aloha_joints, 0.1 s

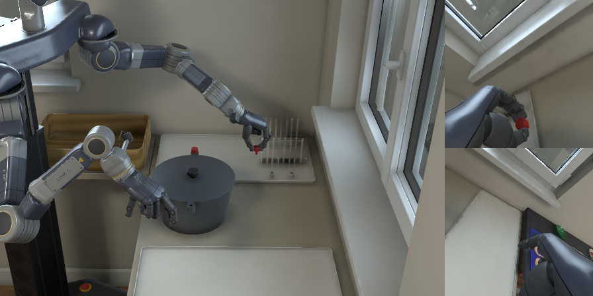R joints 45 48 -54 110 36 -95 20, 503 -197 256, 0 0 -100, 98 17 0, 96, tips 15 -13 123, 24 106 124, 6 106 125, -10 40 66, -21 39 60. L joints 60 72 -92 92 32 -77 77, 559 359 179, 6 5 -100, -78 -63 -8, 13, tips 15 -33 124, 24 -60 125, 7 -61 125, -10 -43 56, -22 -42 51. Torso joints 650. Base. Camera 1192 -1251 1206, -36 78 -51, 90 43 1
[1.046, 1.262, -1.612, 1.612, 0.556, -1.345, 1.348, 0.13, 0.015, -0.033, 0.124, 0.024, -0.060, 0.125, 0.007, -0.061, 0.125, -0.010, -0.043, 0.056, -0.022, -0.042, 0.051, 0.791, 0.846, -0.940, 1.918, 0.636, -1.667, 0.346, 1.00, 0.015, -0.013, 0.123, 0.024, 0.106, 0.124, 0.006, 0.106, 0.125, -0.010, 0.040, 0.066, -0.021, 0.039, 0.060, 0.650, 0.000, 0.000, 0.000]

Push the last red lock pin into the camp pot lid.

[0.979, 1.282, -1.585, 1.702, 0.578, -1.449, 1.399, 0.00, 0.016, -0.056, 0.115, 0.022, -0.050, 0.121, 0.006, -0.048, 0.119, -0.011, -0.043, 0.056, -0.022, -0.042, 0.051, 0.791, 0.848, -0.939, 1.918, 0.636, -1.667, 0.346, 1.00, 0.015, -0.013, 0.123, 0.024, 0.106, 0.125, 0.006, 0.106, 0.125, -0.010, 0.040, 0.066, -0.021, 0.039, 0.060, 0.649, 0.000, 0.000, 0.000]
